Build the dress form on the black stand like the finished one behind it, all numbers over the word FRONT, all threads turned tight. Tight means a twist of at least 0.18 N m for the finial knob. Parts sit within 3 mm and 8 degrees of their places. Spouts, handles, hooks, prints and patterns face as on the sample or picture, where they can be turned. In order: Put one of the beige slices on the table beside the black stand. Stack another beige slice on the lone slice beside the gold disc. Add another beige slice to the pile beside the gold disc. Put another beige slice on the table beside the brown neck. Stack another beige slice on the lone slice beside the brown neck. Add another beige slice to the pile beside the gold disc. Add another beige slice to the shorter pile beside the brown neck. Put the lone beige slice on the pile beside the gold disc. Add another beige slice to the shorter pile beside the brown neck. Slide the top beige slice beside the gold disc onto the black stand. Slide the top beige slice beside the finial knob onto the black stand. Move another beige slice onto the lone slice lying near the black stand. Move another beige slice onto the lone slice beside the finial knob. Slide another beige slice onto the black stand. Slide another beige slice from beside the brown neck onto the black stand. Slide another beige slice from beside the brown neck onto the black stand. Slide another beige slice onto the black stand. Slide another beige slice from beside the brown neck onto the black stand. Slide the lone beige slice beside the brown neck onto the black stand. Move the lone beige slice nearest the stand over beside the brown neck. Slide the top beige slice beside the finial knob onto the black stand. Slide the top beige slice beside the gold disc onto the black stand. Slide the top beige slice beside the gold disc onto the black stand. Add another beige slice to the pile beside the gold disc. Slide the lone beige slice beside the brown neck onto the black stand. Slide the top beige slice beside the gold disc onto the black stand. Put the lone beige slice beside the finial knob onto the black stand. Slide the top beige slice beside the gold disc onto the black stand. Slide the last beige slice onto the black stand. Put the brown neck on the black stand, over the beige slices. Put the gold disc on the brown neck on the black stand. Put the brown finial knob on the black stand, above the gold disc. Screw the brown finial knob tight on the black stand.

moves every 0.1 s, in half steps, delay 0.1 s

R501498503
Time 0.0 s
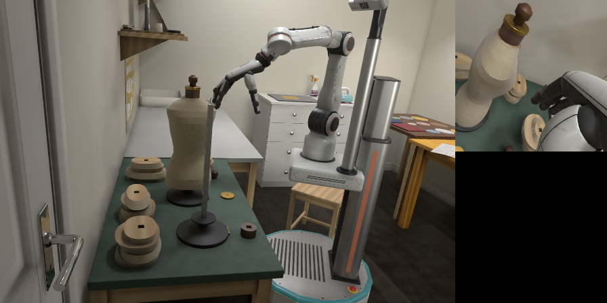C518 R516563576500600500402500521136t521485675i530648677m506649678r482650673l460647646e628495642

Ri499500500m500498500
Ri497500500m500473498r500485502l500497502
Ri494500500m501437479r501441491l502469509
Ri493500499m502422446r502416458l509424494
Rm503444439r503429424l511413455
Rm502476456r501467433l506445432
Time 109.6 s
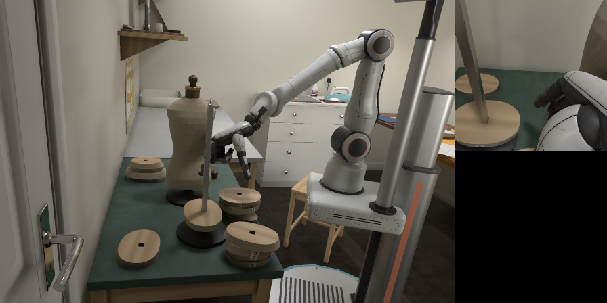C518 R509608518497589455402506518098t521485675i521646677m509561605r486557593l469557582e631495553

R540474594505534493500
R526482595507534494500
R511490596508534495500
R489502596508534495500l501500500
R472512596508534495500
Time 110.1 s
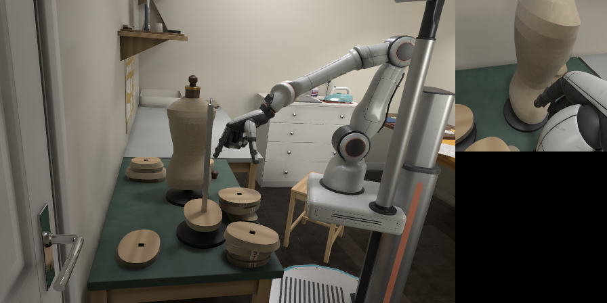C518 R517602540487590459411508545097t521485675i521646677m509561605r486557594l469556584e650498550

R460520596508534496500
R452524593507532498500
R452526593506532500500
R452526593506530502500
R455524592504530501500
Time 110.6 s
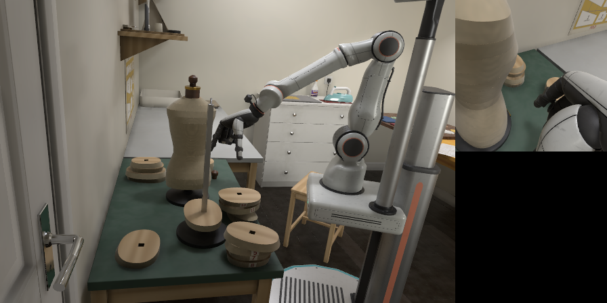C518 R506607568478593469431508572097t521485675i521646677m509561605r486557594l470556584e634495550

R456524595504530501500
R459526593504530501500
R457528593505528504500
R455528592505528504500
R457530591505530504500
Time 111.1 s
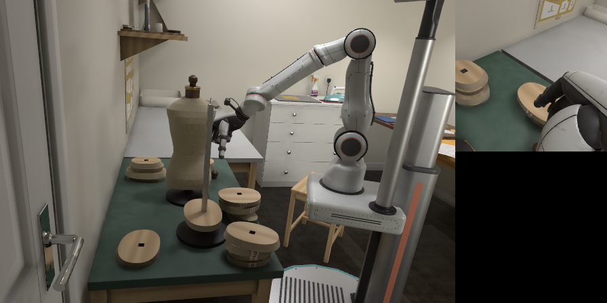C518 R495614590471593476450507586097t521485675i521646677m509561605r486557594l470556584e613495556

R458532589504530506500
R458534589506528507500
R457536586506528507500
R459538581506528507500
R470542563506522507500
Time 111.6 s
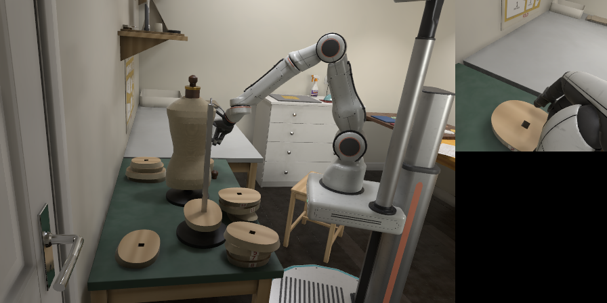C518 R483623614463592487472503596097t521485675i521646677m509561605r486557594l470556584e593501564

R480540542504516506500
R489532524503510503500
R496522511
R501512503
R501504498502502501500
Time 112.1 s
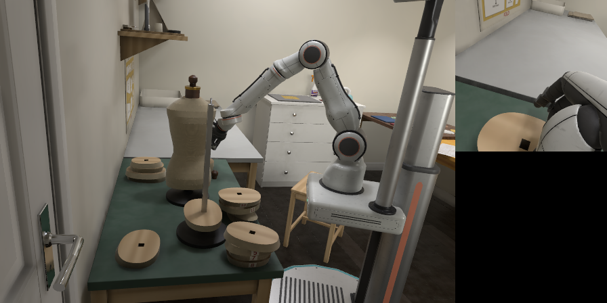C518 R476634628459591494487500599097t521485675i521646677m509561605r486557594l470556584e582507570

hold
hold
R502510501t500506502i500496501
R503522499t500512502i500491501
R504528500t500514501i500489500
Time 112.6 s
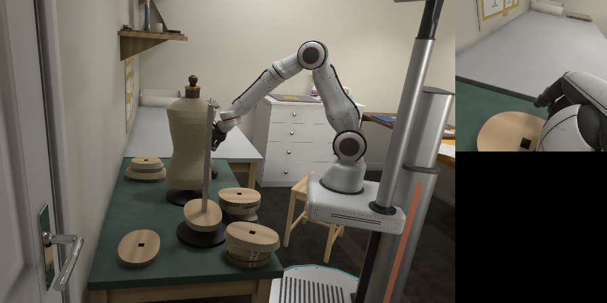C518 R476635628458591496487499599095t521486676i521644678m509561605r486557594l470556584e581508570

R503524499i500493499
R502514501t500501499i500506498
R502510501t500511503i500493503m500500498r500500498l500500499
Rt501527503i501474504m500500495r500500496l500500496
Rt501541501i502458503r500500496l501500496
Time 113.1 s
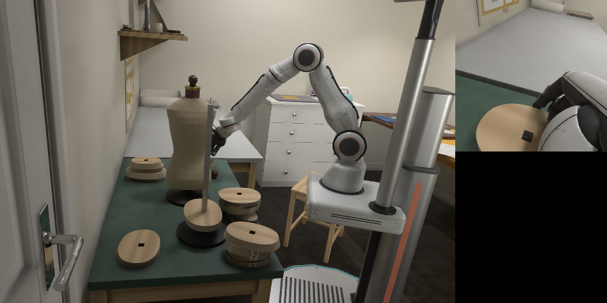C518 R476641628458591495487499599080t522499677i521638679m509561605r486557594l470556584e578510571

Rm500500495r500500496l501501496
Rt501541499i502462501m500500495r500500496l501501496
R503496499r500500496
R503480499m500500496r500501496l500501497
R504458495m500500496r500501496l500501497
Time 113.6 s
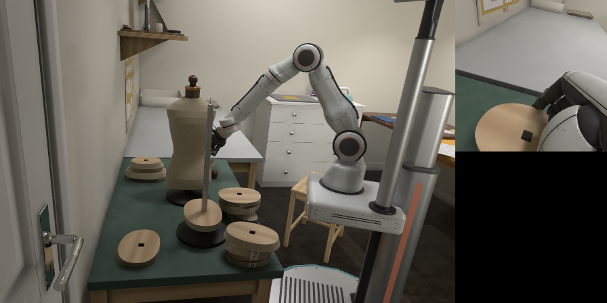C518 R476641628458591495487499599077t521499678i522633680m509562597r486557587l470557578e578510571

R508426484502494501500
R515402471502490501500m500500496r499501496l500501497
R521392461501486498500
R524398453501484498500t503541499m500501497r499502498l500501498
R525398450503482499500
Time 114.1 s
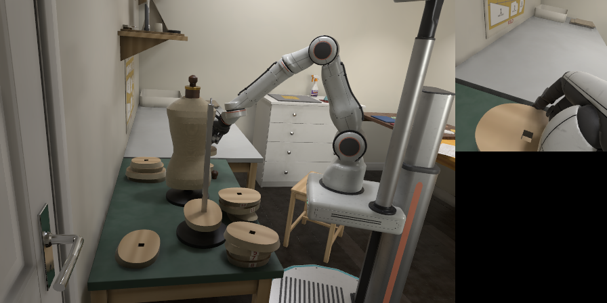C518 R479622622459591494482498598077t521499678i522633680m509562591r486558581l469559573e592502565

R526400448503482499500i501463501m500502499r500502499
R528402449501482498500
R528402449500482500500r500502499
R529402447500482500500
R530400449500480500500
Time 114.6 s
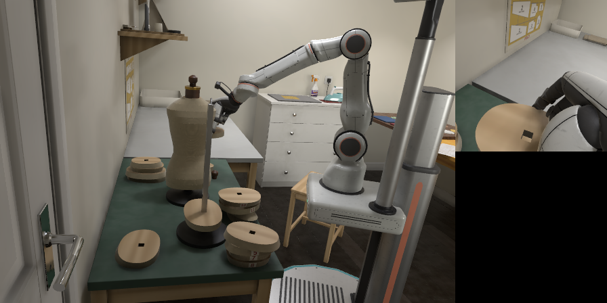C518 R485598610460591491469495595078t521499678i521633680m509564589r486560580l469559573e615495555

R529398451500480500500
R531400452500480500500
R532398450499478502500
R531402452497478501500
R530404449498476499500
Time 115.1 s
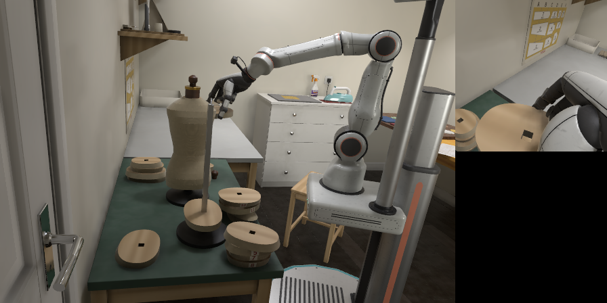C518 R494569595461591485452493587078t521499678i521633680m509564589r486561580l469559572e636495548

R530404443498474499500
R529412434497472501500
R524418426497470501500
R519430415498468499500
R514442407497466497500
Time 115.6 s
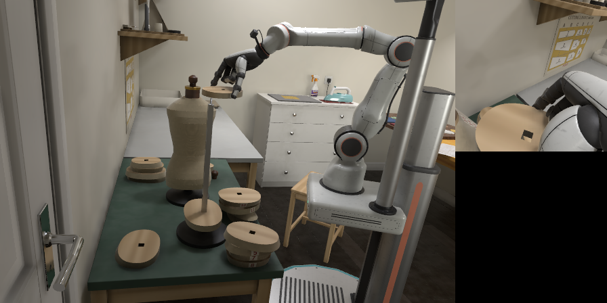C518 R502546578465590476433493574078t521499678i521633680m509564589r486561580l469559572e650498545

R508454400497464497500
R501462396496464499500
R494472391496464499500
R488480389497464497500
R484484389497462497500
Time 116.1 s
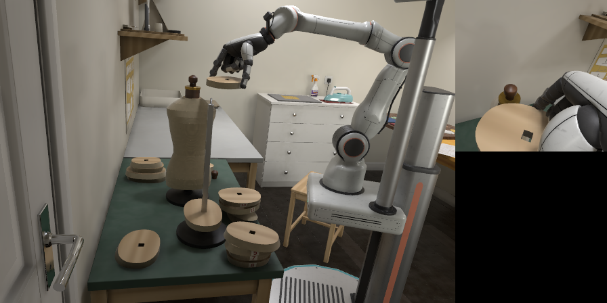C518 R504534551476591467413495550078t521499678i521633680m509564589r486561580l469559572e652499549

R482486389496462499500
R479488390496464499500
R479488390496464499500
R478486389496464499500
R477488391496464499500
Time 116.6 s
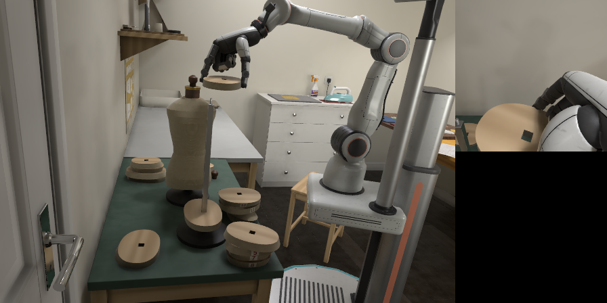C518 R500531521491592461402498518078t521499678i521633680m509564589r486561580l469559572e640496553

R476492388496464499500
R476496393496466500500
R481508414496472500500
R486518439496480500500
R494522470496490500500
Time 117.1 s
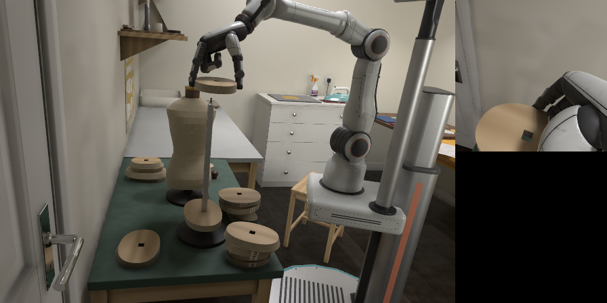C518 R495530495504591460401499490078t522500678i521633680m509564589r486561580l469559572e623494552

R499520491
R502510501497500501500
hold
hold
R495500502
